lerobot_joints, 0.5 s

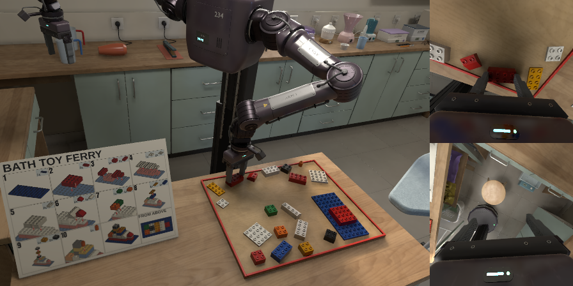R joints -34 140 25 90 -68 40 124, 512 -370 361, 0 0 -100, 0 -100 0, 110. L joints 55 73 -94 122 -61 -28 30, 292 276 40, 0 0 -100, 98 -21 0, 57. Torso joints 850. Base. Camera 1053 685 779, -68 -46 -57, -60 79 8
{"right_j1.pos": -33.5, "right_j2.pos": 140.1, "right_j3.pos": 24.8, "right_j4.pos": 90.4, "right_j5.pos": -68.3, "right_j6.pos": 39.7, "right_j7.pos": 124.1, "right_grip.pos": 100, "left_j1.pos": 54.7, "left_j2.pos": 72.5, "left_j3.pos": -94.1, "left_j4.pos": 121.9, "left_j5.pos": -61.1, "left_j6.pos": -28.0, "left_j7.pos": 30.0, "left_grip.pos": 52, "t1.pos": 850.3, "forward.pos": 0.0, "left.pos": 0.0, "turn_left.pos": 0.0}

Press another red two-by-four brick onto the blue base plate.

{"right_j1.pos": -33.4, "right_j2.pos": 140.1, "right_j3.pos": 24.8, "right_j4.pos": 90.6, "right_j5.pos": -68.4, "right_j6.pos": 39.6, "right_j7.pos": 124.2, "right_grip.pos": 100, "left_j1.pos": 55.5, "left_j2.pos": 86.2, "left_j3.pos": -92.3, "left_j4.pos": 127.2, "left_j5.pos": -60.4, "left_j6.pos": -23.1, "left_j7.pos": 18.7, "left_grip.pos": 46, "t1.pos": 850.3, "forward.pos": 0.0, "left.pos": 0.0, "turn_left.pos": 0.0}
